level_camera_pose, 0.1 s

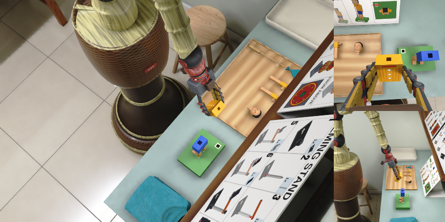R 14 1341 620, 24 94 -23, -66 -2 -75, 57. Base. Camera 1541, -11 91 41, 99 12 0
R504835405524594477434498425057 B500500500

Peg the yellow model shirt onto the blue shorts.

R500832398536584460432494427047
